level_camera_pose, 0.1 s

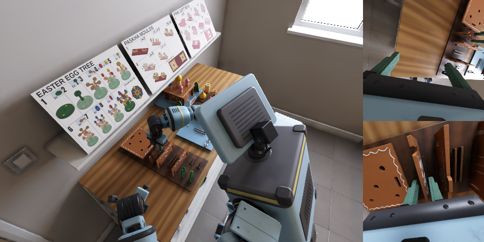R -149 936 649, -1 100 -1, 86 0 -51, 26. L -184 819 293, -6 91 40, 44 -33 83, 110. Base. Camera 1858, -1 74 68, 100 1 0
R463734412499600499586500449026 L454705323494591540544467583110 B500500500

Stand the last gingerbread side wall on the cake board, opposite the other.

R463734412499600499586500449007
